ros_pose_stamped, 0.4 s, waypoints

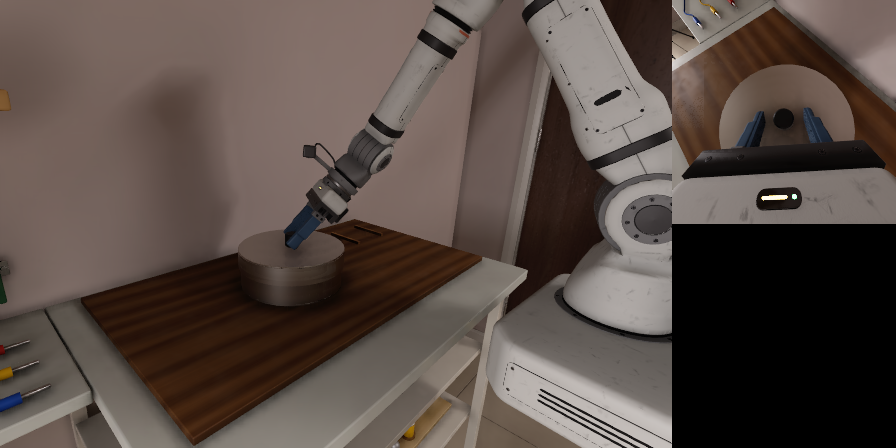R 545 257 110, 33 58 -75, 86 -50 0, 55. Camera -18 667 357, 70 -65 -30, -67 -74 4
pose: {position: {x: 0.5448, y: 0.2574, z: 0.1100}, orientation: {x: -0.810, y: -0.465, z: -0.308, w: 0.179}}
gripper: {position: 0.0555}

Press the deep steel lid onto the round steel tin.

pose: {position: {x: 0.5298, y: 0.2331, z: 0.1706}, orientation: {x: -0.810, y: -0.465, z: -0.308, w: 0.179}}
gripper: {position: 0.0711}
